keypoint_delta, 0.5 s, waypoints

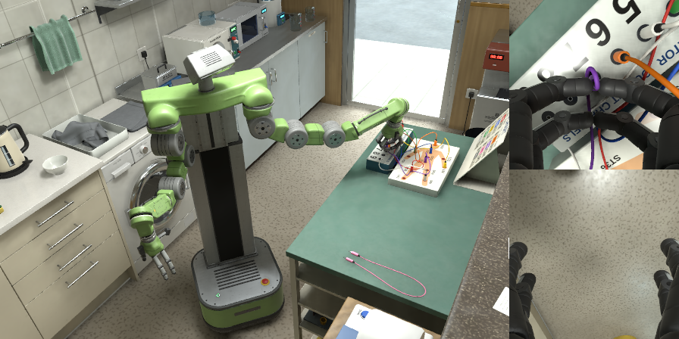R -495 1293 1241, 3 100 3, 70 0 -71, 126, tips 18 -74 147, 18 74 147, -18 74 147, -18 -74 147. L 529 1224 1837, -5 98 21, 97 -1 24, 3, tips 19 10 129, 18 -9 129, -18 -7 129, -18 7 129. Base. Camera 2111, -5 57 82, 100 9 0

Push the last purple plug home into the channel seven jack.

R499500500t500500500i500500500m500500500r500500500 L497523500495499498503499500t500495498i500507497m500507496r500493497 B500500500
